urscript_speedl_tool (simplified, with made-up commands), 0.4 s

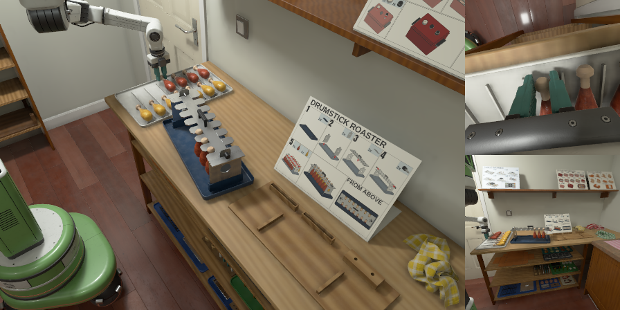R -345 970 1586, 0 100 0, 81 0 58, 24. Base. Camera 1905, 0 68 73, 100 0 0

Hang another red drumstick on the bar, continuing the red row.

speedl(in_tool([-0.037, 0.001, -0.227, 0.00, -0.21, 0.00]), a=5)
rq_move(197)
set_base([0.000, 0.000, 0.000])
